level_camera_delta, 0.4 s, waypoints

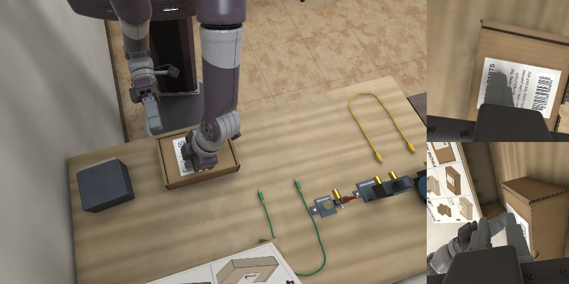R -150 603 288, 27 25 -93, -6 97 24, 24. L -53 642 187, -33 94 -10, -28 1 96, 0. Base. Camera 729, 1 93 37, 100 -2 0

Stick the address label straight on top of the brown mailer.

R425463487499500500504 L490493531500500500500 B500500500
